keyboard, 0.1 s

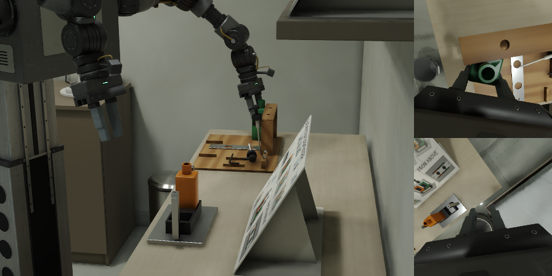R -210 409 1394, 24 95 -18, -58 -1 -82, 30. L 175 629 2375, 24 96 -15, -52 0 -86, 51. Camera 733, 0 29 96, 100 1 0

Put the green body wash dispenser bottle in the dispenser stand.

L> a2 x10
